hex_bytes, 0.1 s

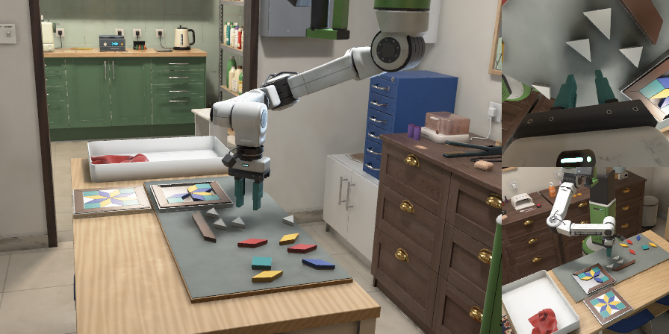R 6 508 1398, 0 100 0, -91 0 41, 36. Base. Camera 565, 1 28 96, 100 -2 0

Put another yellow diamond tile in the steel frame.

89B6EF7FD8187FA7EF9CC800800800
